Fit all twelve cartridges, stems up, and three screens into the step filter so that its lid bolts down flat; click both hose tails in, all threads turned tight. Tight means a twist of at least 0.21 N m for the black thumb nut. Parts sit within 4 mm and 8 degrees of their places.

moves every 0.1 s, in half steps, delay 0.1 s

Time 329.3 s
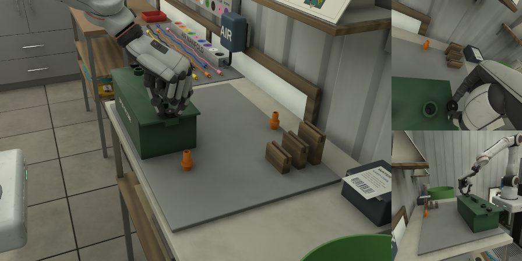C531 R485613461501600501598499479010t518543676i523585677m509564589r486561579l469559572e374508407

R502498499500508500500t514533488
R502496499500508500500t515532489i504476491
R502496499500508500500
R502496500500508500500
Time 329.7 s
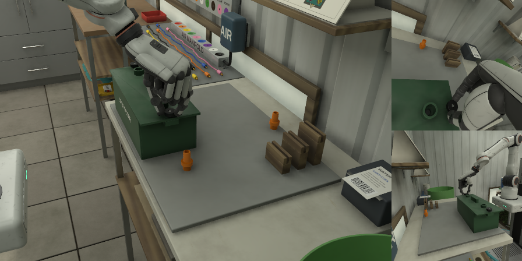C531 R485613461501600501597499474010t519543676i523585678m509564589r486561579l469559572e374508408

R502498500500506500500
R502498500500506500500
R502496500500508500500
R502498500500508500500t515533488
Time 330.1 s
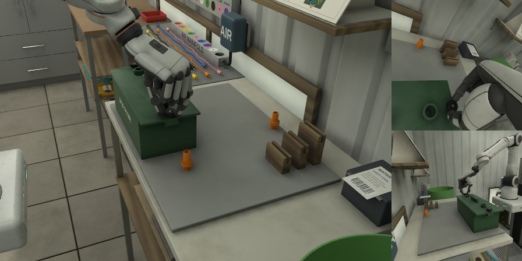C531 R485613461501600501595499470010t519543676i524585678m509564589r486561579l469559572e375508408

R502498500500508500500
R502496499500508500500
R502496499500508500500
R502498499500508500500
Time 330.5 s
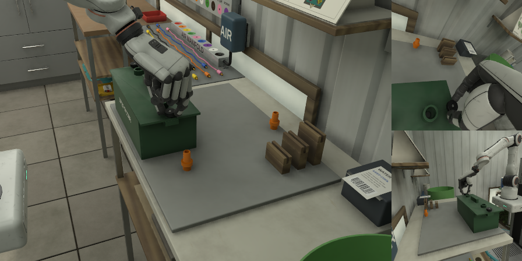C531 R485613461501600501594499466010t520543676i524585678m509564589r486561579l469559572e376508409

R502498500500508500500
R502496500500508500500t516533488
R502496499500508502500
R502498499500508500500
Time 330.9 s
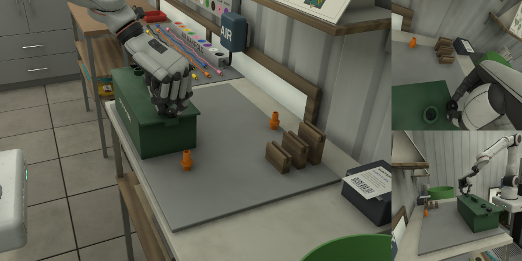C531 R485613461501600501592499461010t520543676i524586678m509564589r486561579l469559572e377509410

R502498500500508500500
R502496500500508500500
R502498499500508500500
R502498499500508500500
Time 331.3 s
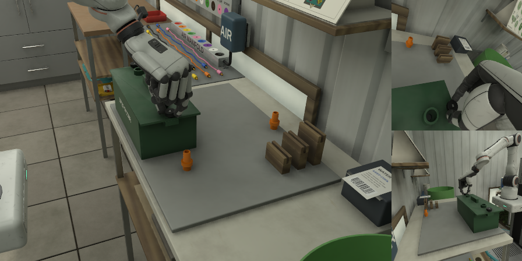C531 R485613461501600501590499457010t521543677i524586678m509564589r486561579l469559572e378509411

R502496499500508500500
R502498499500514500500
R502498499500518500500
R502496499500520500500
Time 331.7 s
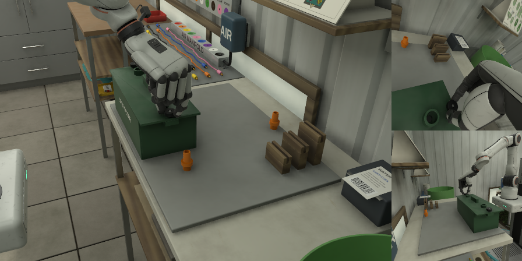C531 R485613461501600501587499451010t521543677i524586678m509564589r486561579l469559572e379509412

R502496499500520500500
R502498499500522500500
R502498499500520502500t516533488i502476491
R502496499500514502500
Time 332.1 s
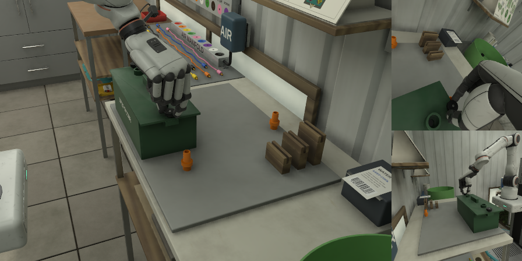C531 R485613461501600501580499439011t521543677i524586678m509564589r486561579l469559572e382509414

R500500498500500500500
Ri503477492
hold
hold
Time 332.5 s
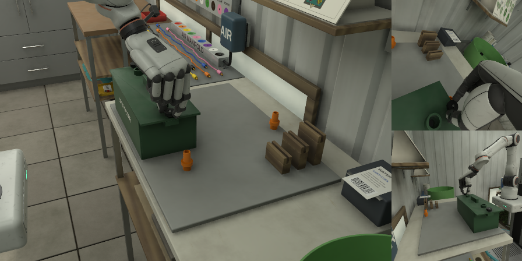C531 R485613461501600500580499439011t522543677i522586678m509564589r486561579l469559572e382509415

hold
Rt514531489i503478492
R500498498t507515496i501489497
Rt499500500i500500501
R500496498t500499500i500501500
Rt501499500i500501500
R499494498t502499499i500502499
R499490498t501498499i499503499
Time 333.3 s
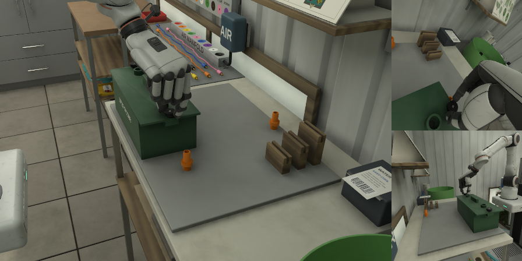C531 R485612461501600500579499439015t521540677i522588678m509564589r486561579l469559572e382509415

R499478498t500493500i499509500m500501505r500499502l500499502
R500466498t499494500m500500507r500497509l501497507
R506462501t500497500m500498511r500498506l501498506
R515468506500496500500m500499506r500499504l501498508
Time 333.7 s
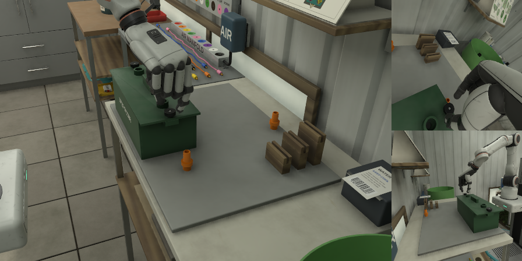C531 R485607461501600500579499438025t521534676i521597678m509564595r486558585l469556576e381509414

R533482516500492500500t500501500m499501505r500498505
R551498525498488500500m499500503r500497505l501499505
R569510536499484498500m500500503r500499504
R583514541499480496500m500500503r500500503
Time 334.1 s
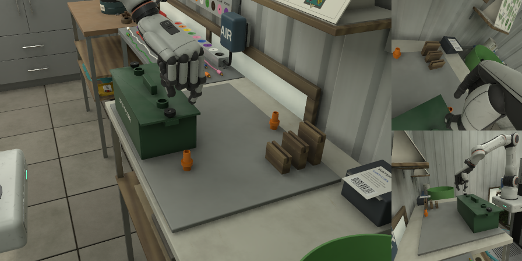C531 R494604466501600499583499444024t522535676i521598678m509562602r486556591l470555583e385510417

R588518543499476496500m500500503r500501502
R590522545499474496500r500501502
R586524544501476494500m500500502
R583526541502476492500m500500501l500500501
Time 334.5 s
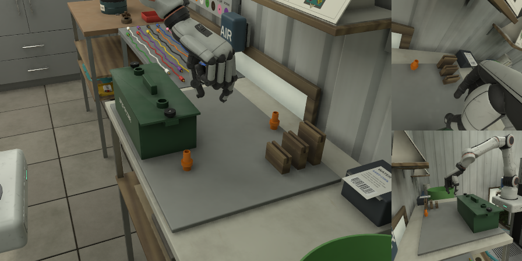C531 R514609475502600498591497460024t522535676i521598678m509562604r486557594l470555584e398514426

R584528542502476492500
R584530542501476494500
R584532544501476494500
R584532544502478492500
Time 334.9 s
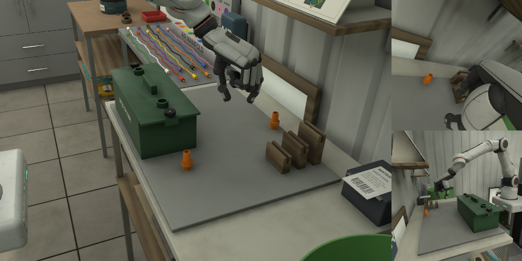C531 R532615485505600498597495476024t522535676i521598678m509562605r486557594l470555585e411521433

R586532542502480492500
R584532542501480494500
R573534537503484495500
R565532530503490495500
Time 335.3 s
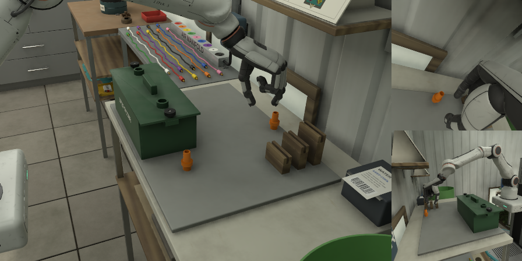C531 R551623494507600498599493491024t522535676i521598678m509562605r486557594l470555585e426533439

R548528522
R529520515
R515510508
hold
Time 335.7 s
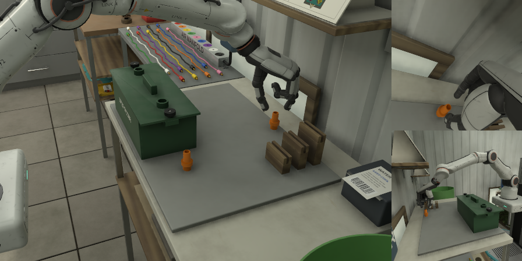C531 R560629499508600499599492494024t522535676i521598678m509562605r486557594l470555585e434544443

hold
R499498498500498498500
R499498498
hold
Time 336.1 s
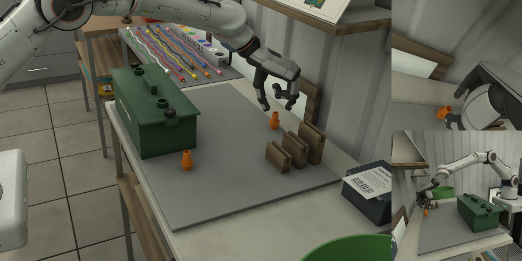C531 R560629499510600500599490495024t522535676i521598678m509562605r486557594l470555585e434544444

hold
hold
R499496498
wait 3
R496514499t500504500i500494500
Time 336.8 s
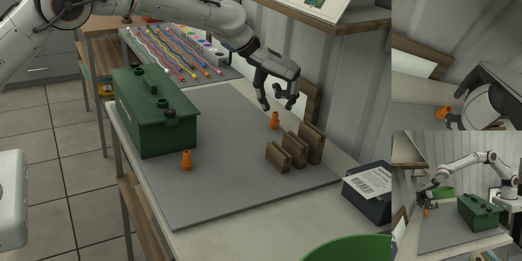C531 R560629499510600500599490495024t522535676i521598678m509562605r486557594l470555585e434544443

R496532499500498498500
R496540499t500504500i500494500
R499532498t499503500i500494500
R499516498t499503500i500494500
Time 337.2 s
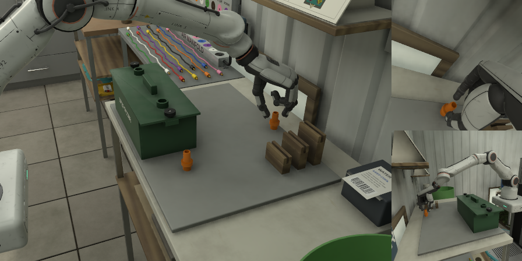C531 R560635499510599500599490496017t522539676i522592678m509562605r486557594l470555585e435545444

Rt500503500i501493499
Rt500504500i501493499
Rt500504500
Rt500504500i500497500
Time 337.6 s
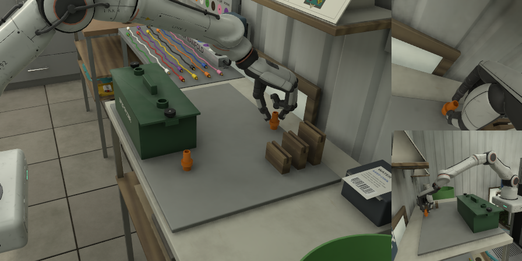C531 R560637499511599500599489496008t521543676i523583678m509562605r486557594l470555585e435545444

Rt500504500i500497500
Rt500502499i500498499r500500499l501500499
Rt501505498i501494498m500500497r500500496l501501497
Rt501509497i502491497m500499495l501501496
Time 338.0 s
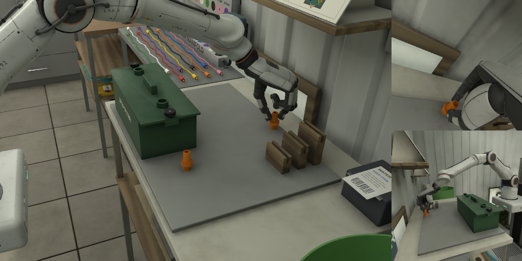C531 R560637499510599500599490496006t521545676i523582678m509562605r486557594l470555584e435545444

Rm500500495r500500496l501501496
Rt501510498i501491497m500500495r500500496l501501496
Rm500500496r500500496
R499496498t501511498i501490497m500500496r500501496l500501497
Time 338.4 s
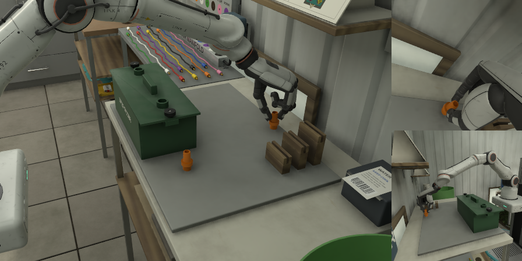C531 R560637499510599500599490496004t521546676i523581677m509562599r486557588l470557579e435546444

R496484499t501511497m500500496r500501496l500501497
R492470500m500500496r499501496l500501497
R476460504m500500496r499501496l500501497
R456458510i502489496m500500496l500501497
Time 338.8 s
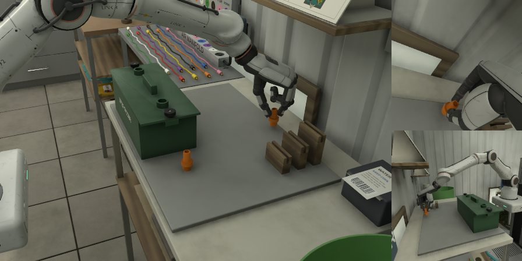C531 R559633499511599500599489496004t521546676i523581678m509562594r486558583l470558575e434544444

R432456518m500501496r500502498
R414456522
R407458524m500501498r500502498
R405458526
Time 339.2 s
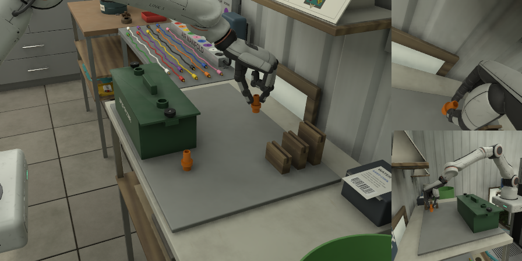C531 R543624504511599501599489496005t521546676i523581677m509563590r486560580l469559573e424534442

R403458525
R405458524
R403458525
R403458525
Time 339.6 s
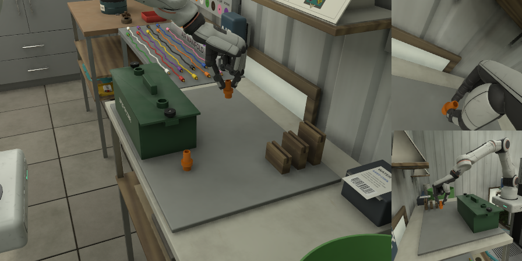C531 R523615510512599501599488496005t521546676i523581677m509564589r486561579l469559572e411524440

R401458525
R403458525500500502500
R403460525
R403462525
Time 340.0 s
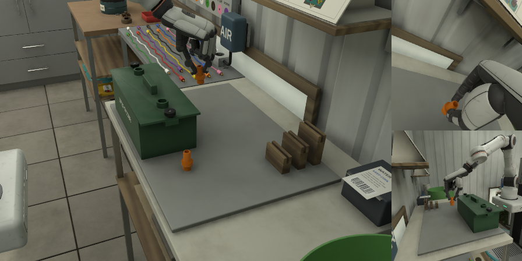C531 R502607516512599501599488496005t521546676i523581677m509564589r486561579l469559572e399517436

R399464526
R397466526
R400472522
R398476522
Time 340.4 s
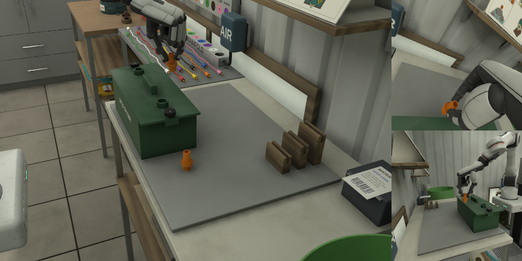C531 R480600522512599501599488496005t521546676i523581677m509564589r486561579l469559572e389514432

R402488521
R415500520
R435508515
R458510510
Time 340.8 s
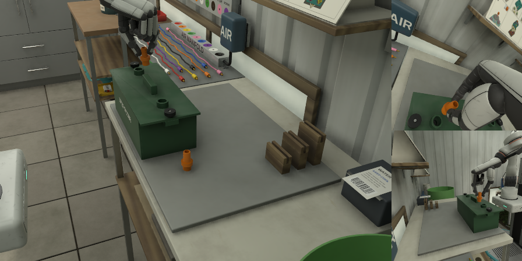C531 R461598527512599501599488496005t521546676i523581677m509564589r486561579l469559572e383512430

R481508503
hold
hold
hold
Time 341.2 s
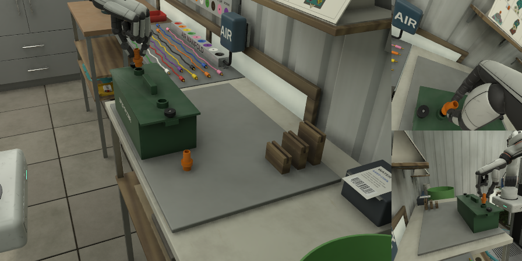C531 R457599528511599500599489496005t521546676i523581677m509564589r486561579l469559572e382512430

hold
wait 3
R501500496
R503504497499500504500
R503506497499500506500
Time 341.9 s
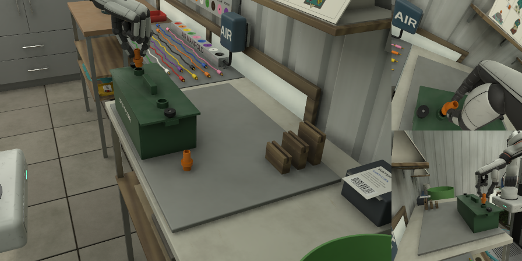C531 R457600528510599500599490496005t521546676i523581677m509564589r486561579l469559572e382512430

R502506499499500506500
R500506498499500504500
R500506498
R499506498
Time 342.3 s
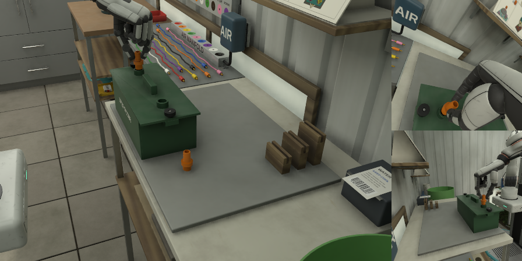C531 R457602528506600499600494496005t521546676i523581677m509564589r486561579l469559572e383512432

R499508498
R499508498
R500508498
R500508498
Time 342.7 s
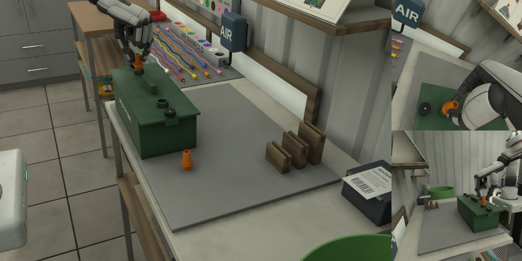C531 R457604528506600499600494496005t521546676i523581677m509564589r486561579l469559572e383513432

R499508498
R499508496
R501508496
R500506498i501491497
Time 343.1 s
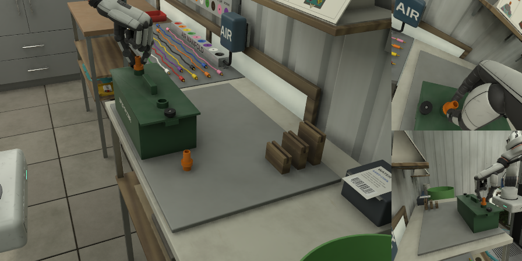C531 R457606528506600499600494496005t521546676i523581677m509564589r486561579l469559572e383513433

hold
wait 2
R499510496t503519494i503484494m500500501r499500500
R499514496t503525492i504477491
R499518498t503525492i504476491r500501500
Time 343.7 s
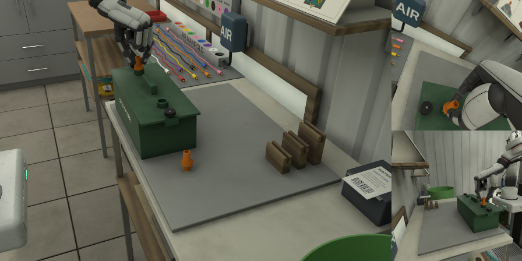C531 R457606528507600499600493496004t521547676i523581677m509564589r486560580l469559572e383513433

R500524498498500501500
R501528496t503525492m500500499
R499534496i504476490
R499538496
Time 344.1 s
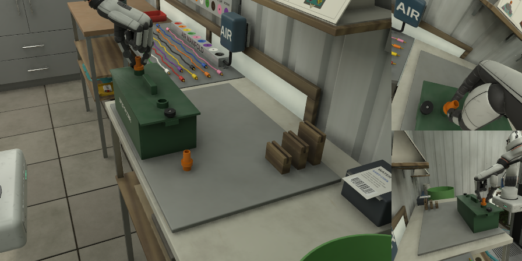C531 R457606528506600499600493496004t521547676i523580677m510564589r486561580l469559572e384513433

R501542496
R500540498
R500544498
hold
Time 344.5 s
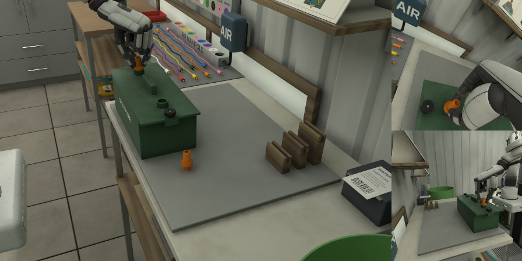C531 R457608528507600500600493496003t519548675i523580677m510564589r486561580l469559572e384513434

hold
R500532498
R500520498
R500508498
R500498498
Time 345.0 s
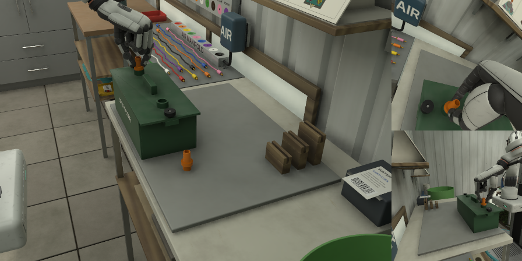C531 R457608528506600499600494496003t519548675i523580677m510564589r486561580l469559572e384513433

R500496498
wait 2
R500494498
R500490498
hold
R500490498
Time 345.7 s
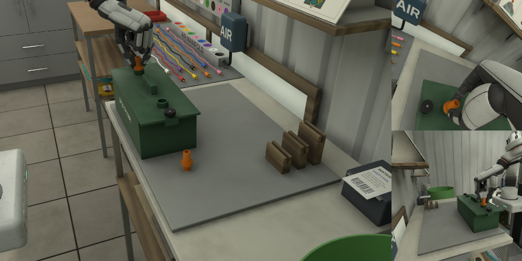C531 R457607528506600498600494496003t520547676i523580677m510564589r486561580l469559572e384513433

hold
hold
R499498498
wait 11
Rt503520493i503481493
R499494498t501508498i501493498
R500492498t500499500i500501500
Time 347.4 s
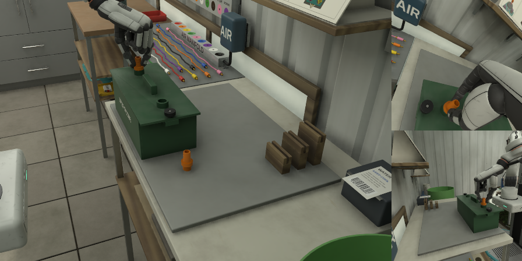C531 R457607528506600498600494496003t520547676i523580677m510564589r486561580l469559572e384513433

R500492498
Rt500499500i500501500r501500500l499500500
Rt501499500i500502500
Rt501496500i499506500m500499502r500499501l500499501
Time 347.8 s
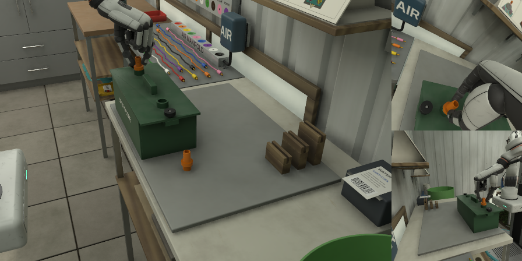C531 R457606528506600498600494496007t519545676i523582678m510564589r487561580l468559572e384513433

Rt502489500i499513500m500499507r499499502l502498505
Ri499513500m500499506r499497509l501499504
Rt501494500m499499510r499498506l501498507
Rt500499500i499504500m499500506l500499505
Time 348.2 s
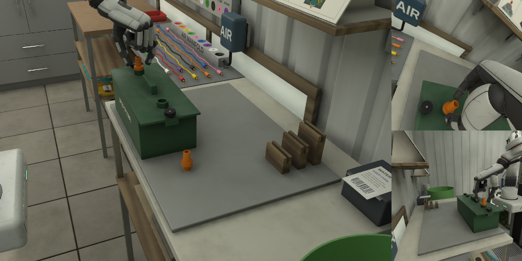C531 R457606528506600498600494496023t521535676i522595677m510562595r486558586l469557577e384513433

Rm499501505r500500503l500500504
Rm500500503l501500502
Rm500499505r500500503l501500502
R499496498m500500503r500500503l501500502
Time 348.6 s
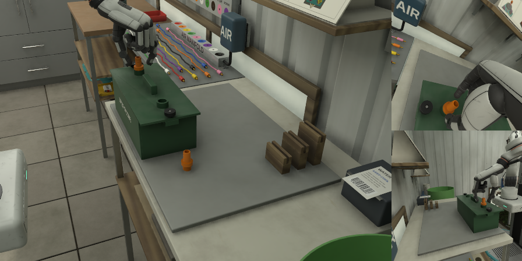C531 R457606528506600498600494496024t521534676i521599678m509562602r486558590l469556582e384513433

R499494498m500501503r500500503l501500502
R500490498
R500478498r500499502l500499501
R501462496
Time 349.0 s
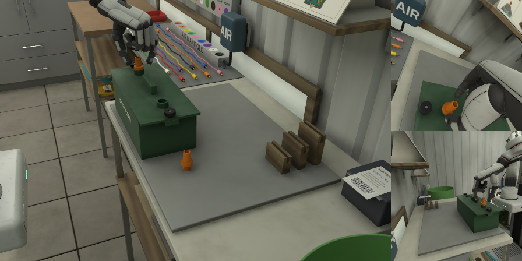C531 R457605528506600498600494496025t521535676i521599678m509562605r486558593l470556584e384513433

R501458488500498500500
R504460476500496500500
R512472451500492500500
R522482427502488500500
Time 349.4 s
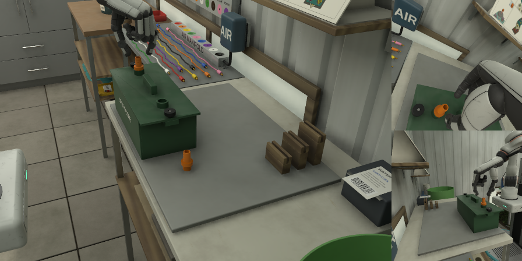C531 R458597524506600499600494498025t521535676i521599678m509562605r486557594l469555585e382512429

R529494408502484500500
R535502401500482500500
R539508401500480502500
R543510403500480502500
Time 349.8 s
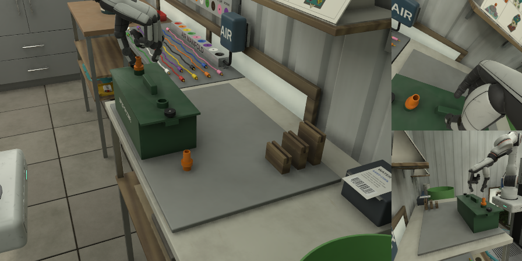C531 R465596505506600500599495511025t521535676i521599678m509562605r486557594l469555585e377509413

R545514400500478500500
R545514402500478500500
R542512405500480500500
R539512411500480500500
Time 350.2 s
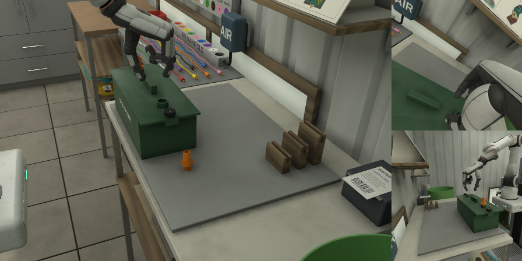C531 R475600484504600501596496528025t521535676i521599678m509562605r486557594l469555585e369509403

R535516418500482500500
R533516424500484500500
R534516428500484500500
R536522431500482500500
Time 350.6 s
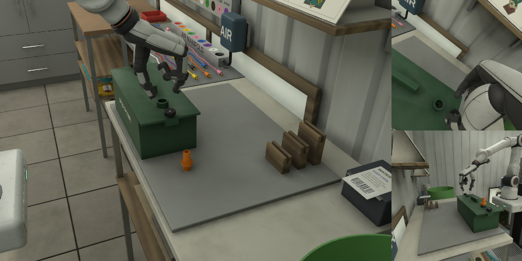C531 R482603467504600502591496541025t521535676i521599678m509562605r486557594l469555585e364509402

R535530434500482500500
R535538443500484500500
R532552452498484500500
R531566466498484500500
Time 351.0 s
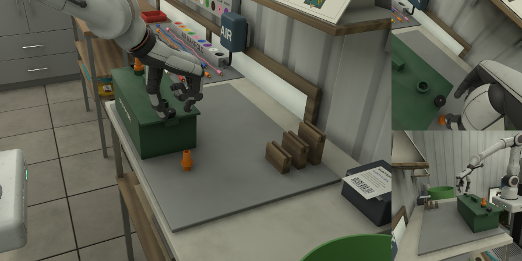C531 R490610453503600503585496552025t521535676i521599678m509562605r486557594l469555585e369508406

R526578480500484500500
R522576487500488498500
R513556489500494498500
R506532491
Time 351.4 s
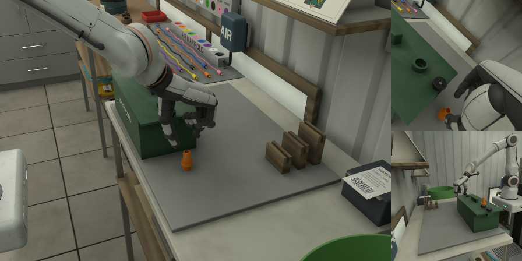C531 R496626449502600503579497561025t521535676i521599678m509562605r486557594l469555585e383509409

R501512494
hold
hold
hold
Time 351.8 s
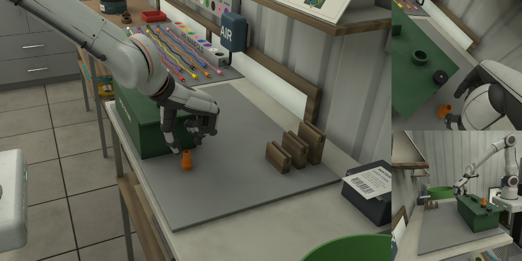C531 R497629448502600503579496561025t521535676i521599678m509562605r486557594l469555585e387509409

hold
hold
R500500502
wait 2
R498498500
hold
Rt500501500
R499512498t500504500i500497500
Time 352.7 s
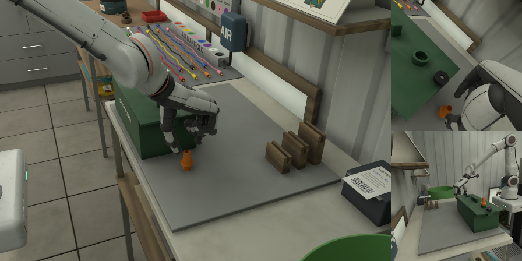C531 R497629448503600503579496561025t521535676i521599678m509562605r486557594l469555585e387509409

R499528498499500498500t500504500
R499536498t500504500i500496500
R499532498t500503500i500496500
R499522498t500503500
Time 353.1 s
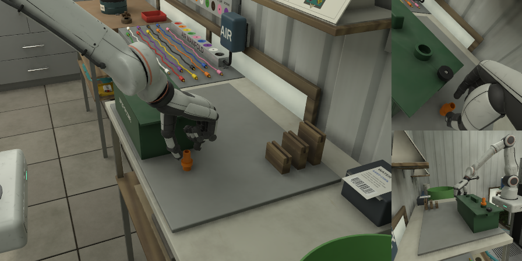C531 R497634448503600502579496561019t521539676i521596678m509562605r486557594l469555585e389510409

Rt500503500i500496500
Rt500503500i500496500
R498498500t500503500i500496500
Rt500503500i500496500
